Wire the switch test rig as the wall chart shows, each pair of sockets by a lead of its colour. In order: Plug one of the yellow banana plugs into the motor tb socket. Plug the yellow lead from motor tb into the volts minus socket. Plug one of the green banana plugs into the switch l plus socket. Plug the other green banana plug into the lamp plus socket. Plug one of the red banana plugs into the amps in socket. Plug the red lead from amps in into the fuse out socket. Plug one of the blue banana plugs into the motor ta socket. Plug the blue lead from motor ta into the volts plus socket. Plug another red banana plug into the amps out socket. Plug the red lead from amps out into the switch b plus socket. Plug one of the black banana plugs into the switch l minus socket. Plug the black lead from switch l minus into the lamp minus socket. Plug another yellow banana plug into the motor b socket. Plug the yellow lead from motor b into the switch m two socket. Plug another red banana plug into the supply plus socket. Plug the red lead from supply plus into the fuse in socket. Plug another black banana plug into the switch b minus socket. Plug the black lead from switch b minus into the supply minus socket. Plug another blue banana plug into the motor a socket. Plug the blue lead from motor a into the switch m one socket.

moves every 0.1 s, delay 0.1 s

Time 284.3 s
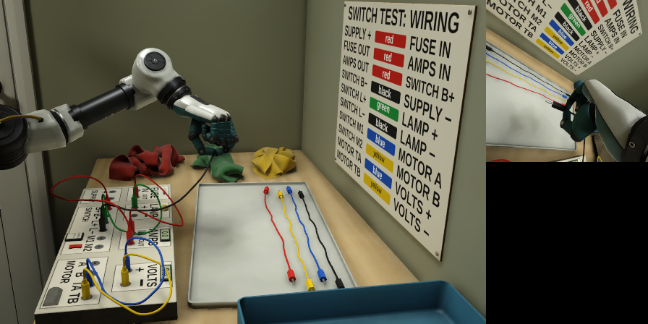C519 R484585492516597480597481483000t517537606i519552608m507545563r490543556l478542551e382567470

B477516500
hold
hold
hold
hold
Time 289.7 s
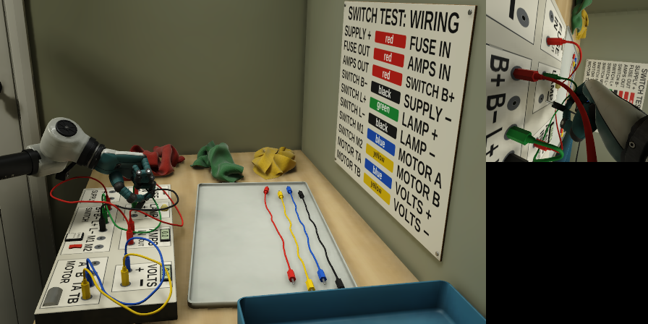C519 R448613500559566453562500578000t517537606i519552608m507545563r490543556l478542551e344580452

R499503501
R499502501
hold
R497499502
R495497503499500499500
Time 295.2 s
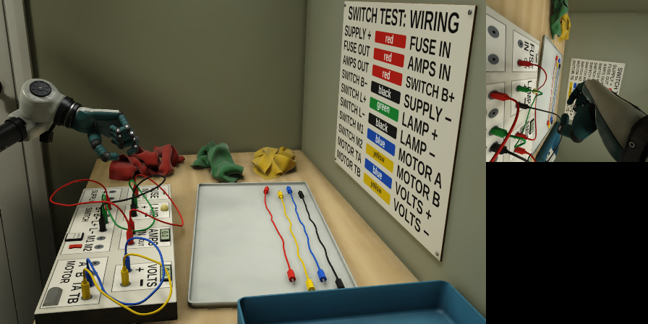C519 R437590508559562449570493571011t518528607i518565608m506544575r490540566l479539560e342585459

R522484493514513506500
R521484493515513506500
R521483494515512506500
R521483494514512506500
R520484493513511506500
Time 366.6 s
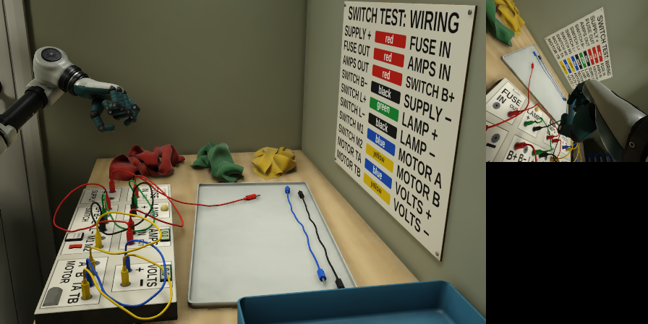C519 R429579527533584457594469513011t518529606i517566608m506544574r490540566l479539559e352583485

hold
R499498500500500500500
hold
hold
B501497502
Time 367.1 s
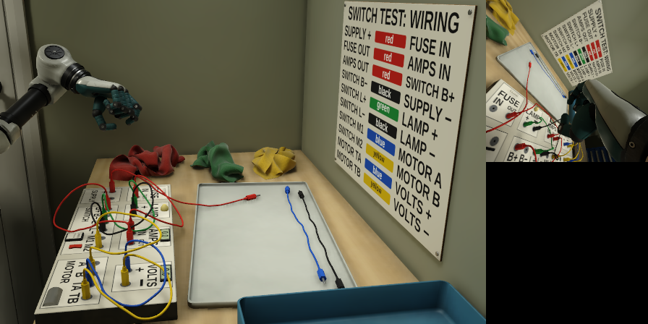C519 R430579527532585458595469509011t518529606i517566608m506544574r490540566l479539559e353582485

B505488507
B512476515
B518463523
B522454528
B525448532
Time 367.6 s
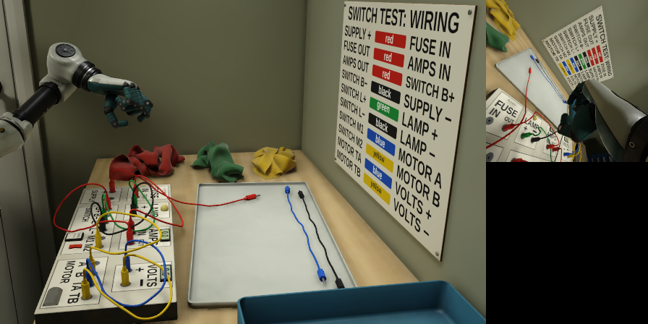C519 R439578532534585459594469513011t518529606i517566608m506544574r490540566l479539559e365581487

B526446534
B526446534
B524451531
B520459526
B514470519
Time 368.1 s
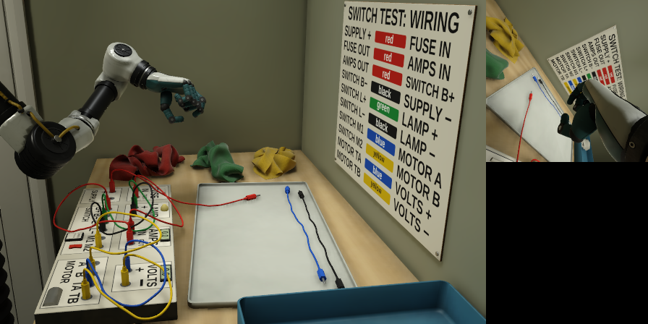C519 R469579549538585463592469525011t518529606i517566608m506544574r490540566l479539559e400582496

B509481512
hold
hold
R497497500
hold
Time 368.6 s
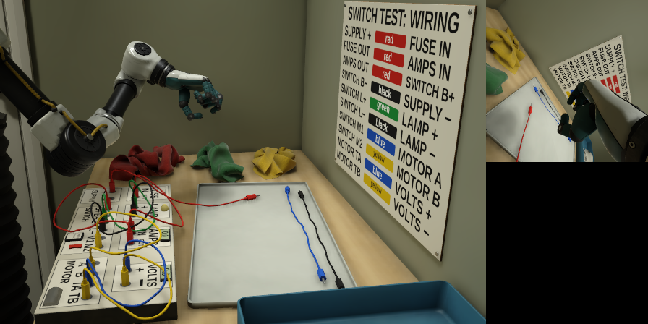C519 R477579556540585465591469528011t518529606i517566608m506544574r490540566l479539559e410582500

hold
hold
hold
hold
R501503498502503500500
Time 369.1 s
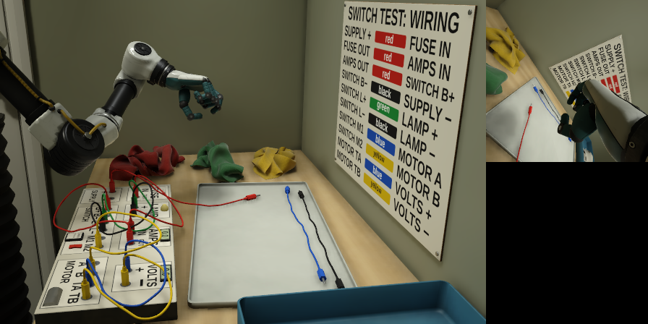C519 R477579556540585465591469528011t518529606i517566608m506544574r490540566l479539560e410582500

R505509496505507501500
R510517494508511502500
R513522493510514503500
R514525492511516504500
R514524492512517503500
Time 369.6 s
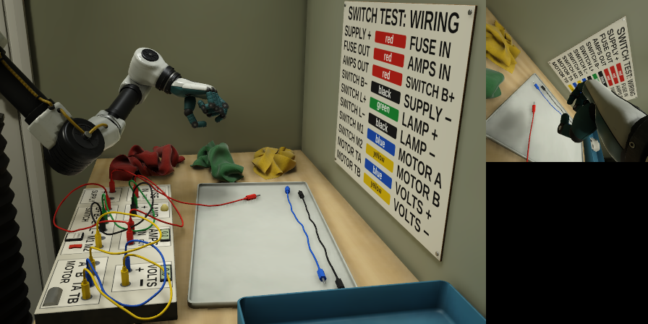C519 R481586554533589468595470513011t518529606i517566608m506544574r490540566l479539560e411581499

R514523492512517503500
R514524491512517503500
R514524491511516503500
R514525491511516503500
R514525492511516503500
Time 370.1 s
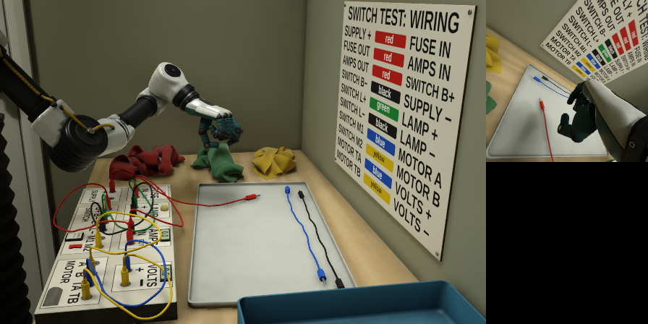C519 R488599550519596480595477479011t518529606i517566608m506544574r490540566l479539559e413579499

R514524492512516503500
R514524492512516503500
R514524491512516503500
R514523491511516503500
R513521492510515503500
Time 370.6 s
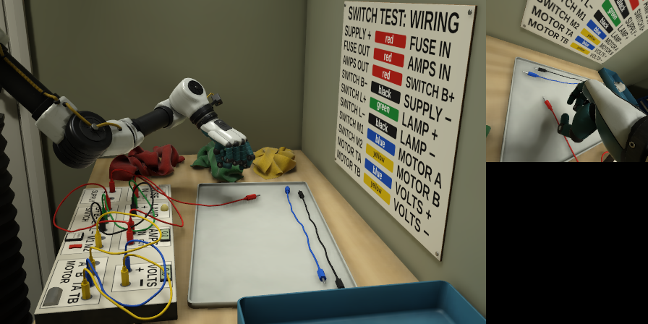C519 R495613547509599496586490450011t518529606i517566608m506544574r490540566l479539560e415578501

R509516494508511502500
R505510496505507501500
R502503498
R500500500501502500500
R498498500
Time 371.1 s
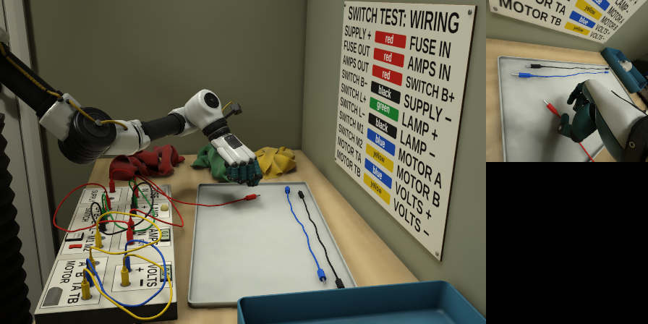C519 R500621545506600506576500435011t518529606i517566608m506544574r490540566l479539560e416576504

R498498499500500500500
hold
R499498500
R499500501500502500500
R499504501500507500500
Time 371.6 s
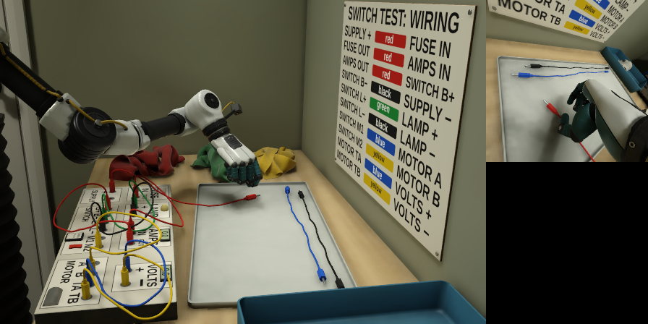C519 R500621545506600506576500435011t518529606i517566608m506544574r490540566l479539560e416576503

R499509501500511500500
R500511502500514500500
R500513502500514500500
R500512502500512500500
R499511501500508499500
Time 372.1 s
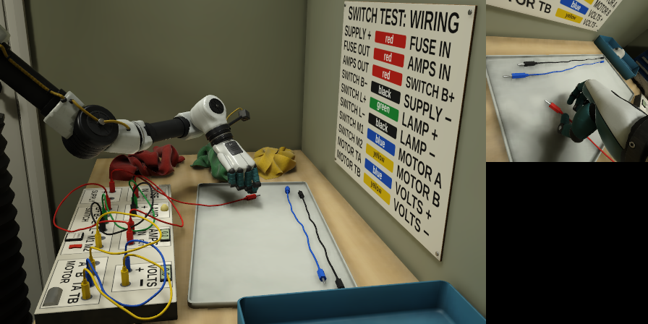C519 R500626545506600506563500422011t518529606i517566608m506544574r490540566l479539560e415577514

R498510501500504499500
R498509499
R498506499
R499503499
hold
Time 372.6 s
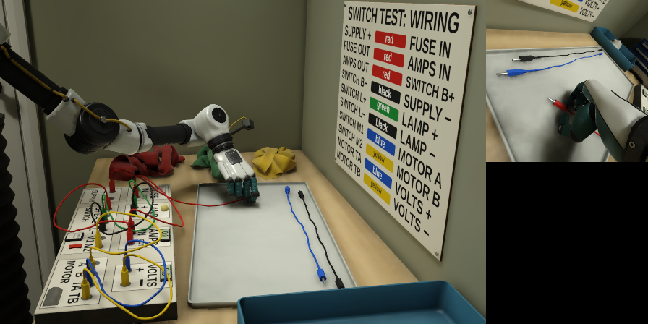C519 R500632546507600505557500418011t518529606i517566608m506544574r490540566l479539560e414576519

hold
hold
Ri500499500
hold
R498498499
R498498498
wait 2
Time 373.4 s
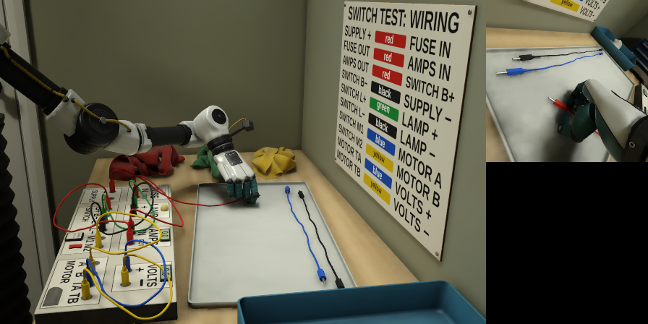C519 R500632545507600505557500418010t518529606i518565608m506544574r490540566l479539560e414577519

hold
Rt500505500i501495500
hold
Ri501495500
Ri500495500
Rt500501500i500495500
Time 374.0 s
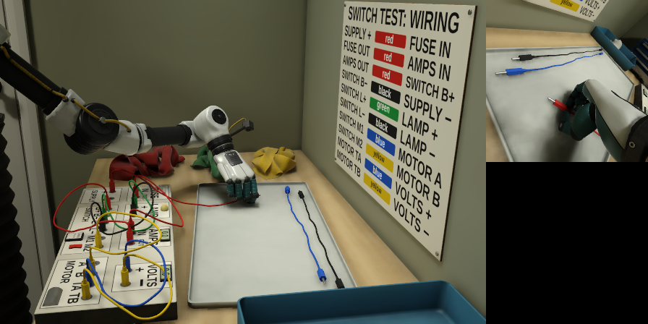C519 R500632545507600505557500418003t518533606i519560608m506544574r490540566l479539560e414577519

Rt499502500i500495500
Rt500503500i501495500
Rt500503500i501495500
Rt500499500i500499500
Rt501504497i501495497m500500499r500500499l500500499
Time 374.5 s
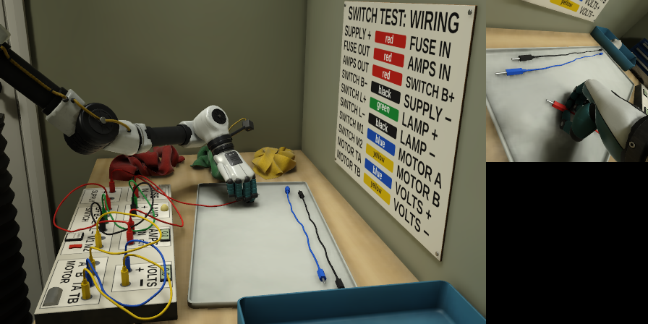C519 R500632545507600505557500418000t517535607i519554609m506544574r490540566l479539560e414577519

Rt501509495i501491494m500500497r500500497l500500497
Rt501512494i502489493
R498496500t501512494m500500497r500500497l501500497
R498494500i502490494m500500497r500500497
R499492499m500500497l501501498
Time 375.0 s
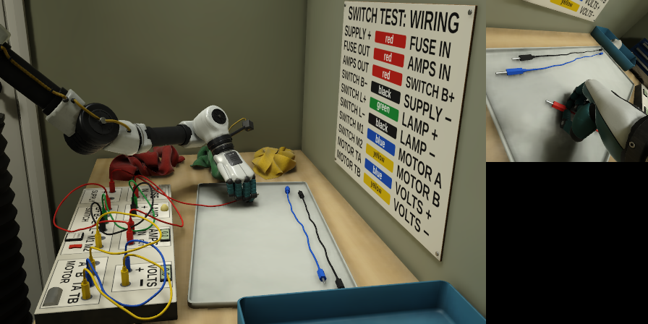C519 R500632546507600505557500418000t517537606i519552607m506544571r490540562l479539556e414577519

R499490499m500500497r500500497l500501498
R499486499i502489493m500500497l500500498
R499480500m500500497r500501497l500500498
R499477500
R499480500m500500497r500501498l500501498
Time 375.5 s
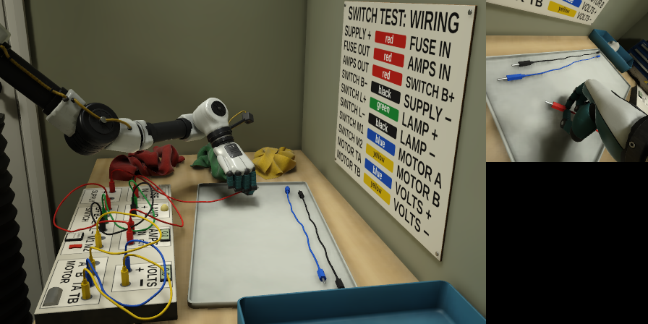C519 R500626546508600505557500418000t517537606i519552607m506544566r490540558l479540553e415576517

R498486499
hold
Rm500501499r500501499l500501499
hold
R499498500
R499497500r499502499
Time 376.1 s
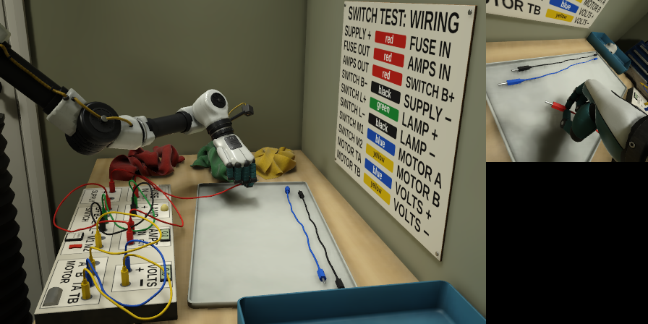C519 R500622545507600505557500418000t517537606i519552607m506545563r490541556l478542551e416575515

R499493500498498501500
R499487499495495501500
R499479499492490502500
R499473500490487502500
R499470500489486503500
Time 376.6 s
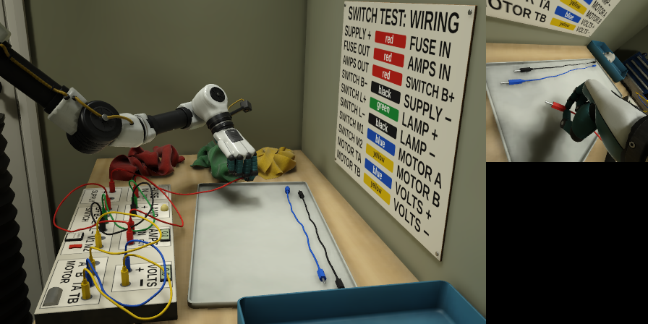C519 R500617545505600498564495423000t517537606i519552607m506545563r490543556l478542551e417575516

R499470500488486503500
R499470500488486503500
R499470500488485502500
R499470500488485503500
R498471499488486503500
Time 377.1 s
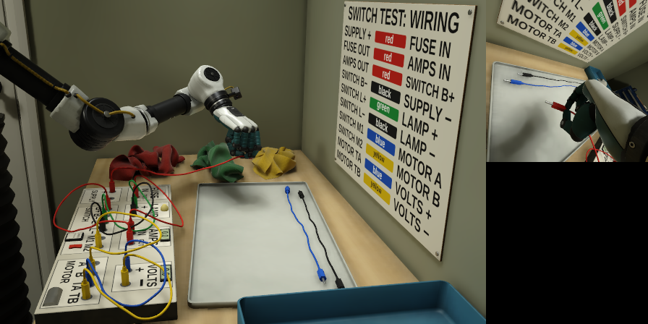C519 R500602545504598478581484444000t517537606i519552607m506545563r490543556l478542551e418573516

R499470500489486503500
R499470500489486502500
R499471500489486502500
R498474500490487502500
R499480500492490502500
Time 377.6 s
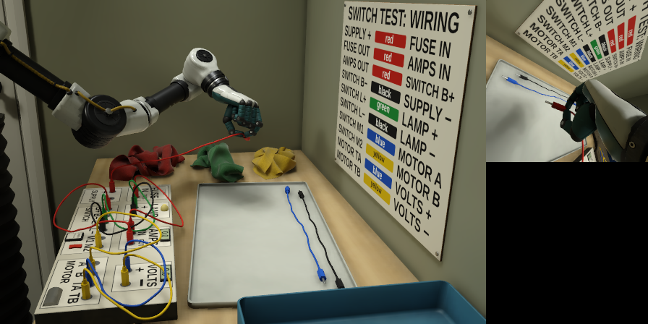C519 R500589544507592461593480469000t517537606i519552607m506545563r490543556l478542551e420572515

R499486499495494501500
hold
R498496499499499500500
hold
hold
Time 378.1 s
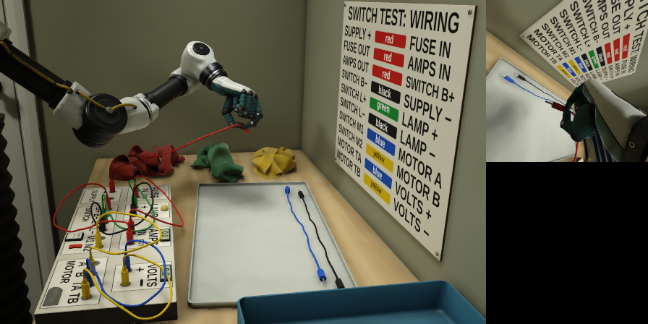C519 R500584544509589455595480478000t517537606i519552607m506545563r490543556l478542551e420571515

hold
B498503500
R499498500 B492512500
B484524500
B477533500
B474536500
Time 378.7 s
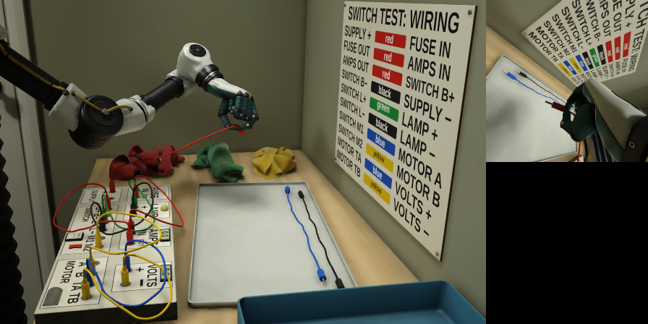C519 R496585543508589455596480478000t517537606i519552607m506545563r490543556l478542551e414571514

B476534499
B482526499
B491514500
hold
hold
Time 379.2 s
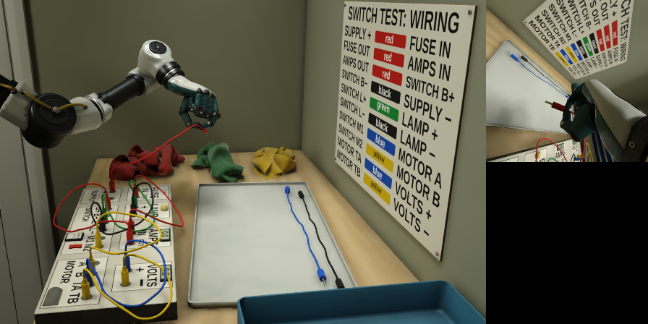C519 R475583538509589456595479478000t517537606i519552607m506545563r490543556l478542551e396571510

hold
hold
hold
hold
hold
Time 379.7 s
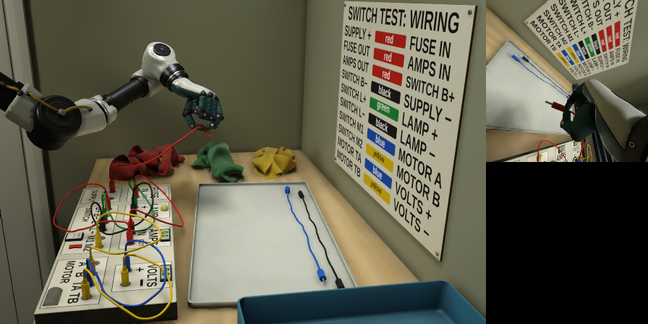C519 R477584539509589455595480478000t517537606i519552607m506545563r490543556l478542551e396571510

hold
hold
hold
hold
R497498499
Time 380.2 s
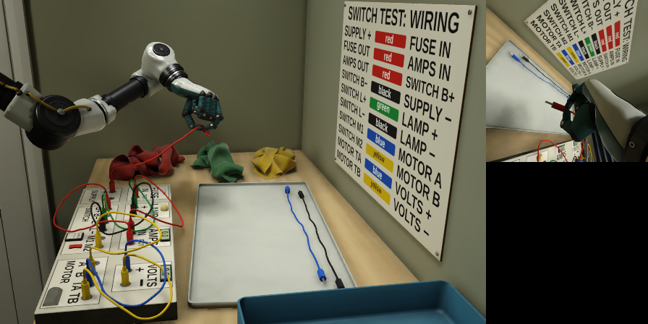C519 R477584539509589455595480478000t517537606i519552607m506545563r490543556l478542551e396571510

R494499498498497500500
R489501497495494501500
R482503495492491502500
R476505493490488503500
R474506492489486503500
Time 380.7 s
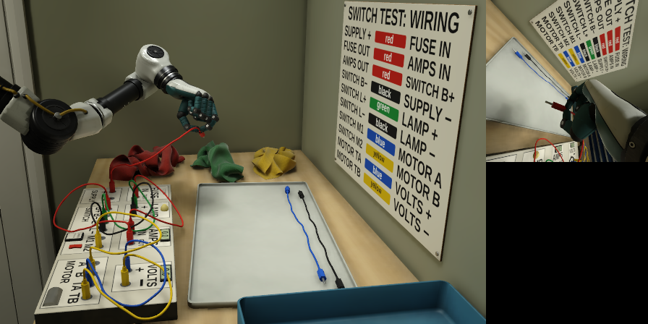C519 R473585538511586451597480486000t517537606i519552607m506545563r490543556l478542551e395573506

R474506492489486503500
R473506493488486503500
R473506493488486503500
R473506493488486503500
R473506493489486503500
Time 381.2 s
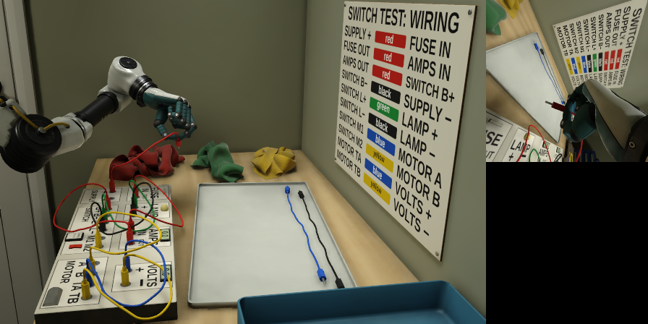C519 R461588534521576438598484514000t517537606i519552607m506545563r490543556l478542551e390579493

R473506493489486503500
R474507493488486503500
R475508494489487503500
R476511495490488503500
R480517498492491502500
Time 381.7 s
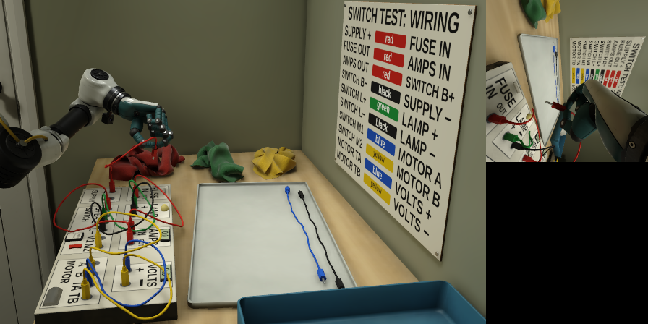C519 R448592530534564431592494540000t517537606i519552607m506545563r490543556l478542551e383582482

R483523501494493501500
R487528505
R490529506
R494523506
R496515504
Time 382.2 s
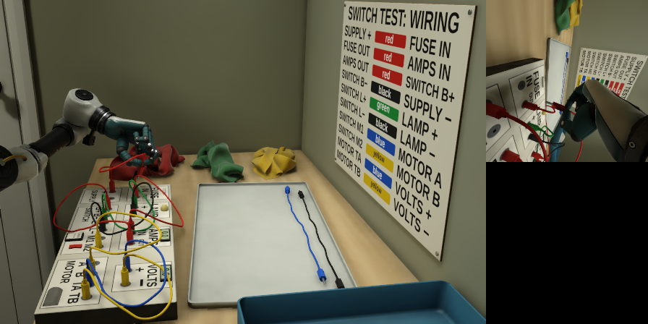C519 R441605531540559429587500549000t517537606i519552607m506545563r490543556l478542551e369591482

R498507502
hold
hold
hold
hold
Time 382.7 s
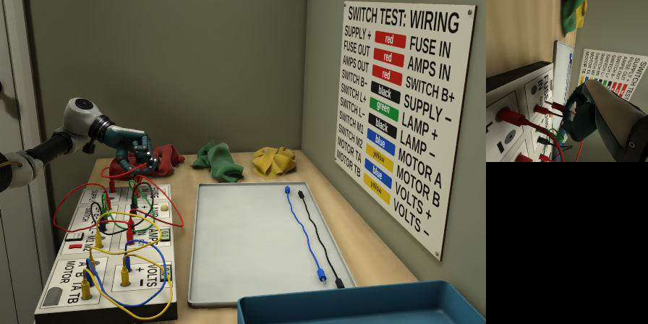C519 R440608531540559430587500549000t517537606i519552607m506545563r490543556l478542551e367592482

hold
hold
R499499501
hold
hold
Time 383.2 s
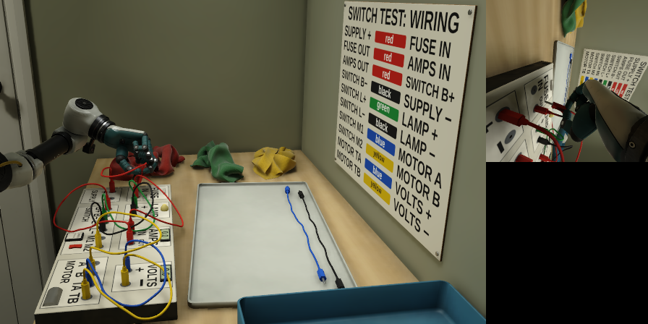C519 R440608531540559430587500549000t517537606i519552607m506545563r490543556l478542551e367592482

R499498501
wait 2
R499503506503500503500
R498508510507500505500
R497510511507500504500
R497509508506500503500
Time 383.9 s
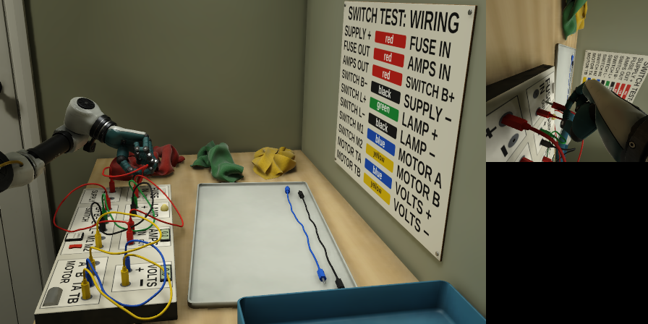C519 R440610533538563432587501549000t517537606i519552607m506545563r490543556l478542551e367592484

R498507505
R499505502
R499504501
R499502500
R499501501
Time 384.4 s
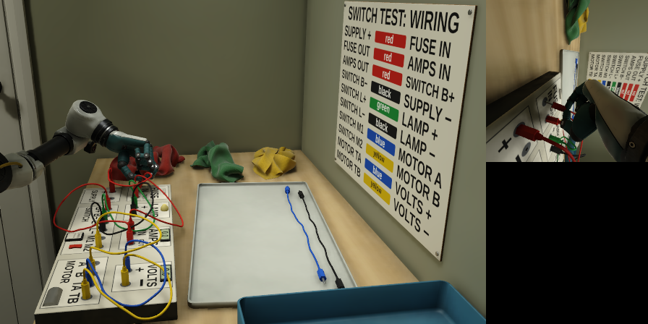C519 R439615536536568436587500549000t517537606i519552607m506545563r490543556l478542551e366593485

R498499502
R496497504498500499500
R494495505497500498500
R494495506496500498500
R494496506495500498500
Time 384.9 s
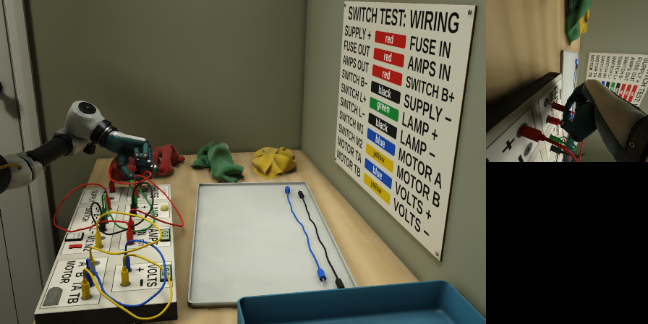C519 R438614537537566434587500549000t517537606i519552607m506545563r490543556l478542551e364594487

R494497506495500497500
R494497506495500497500
R494498506495500497500
R494498507495500498500
R494499507496500498500
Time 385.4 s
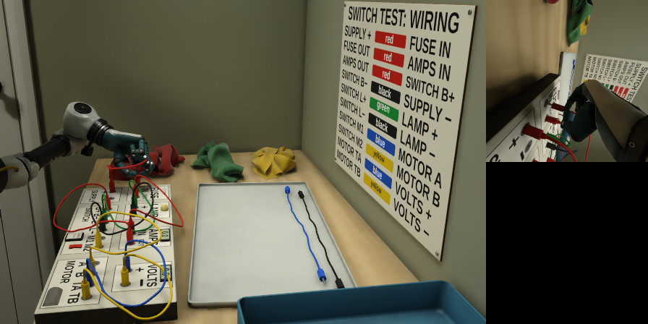C519 R436613539540558429587500549000t516537606i519552608m506545563r490543556l478542551e360596493

R494500506496500498500
R495499504497500498500
R497499502
hold
hold
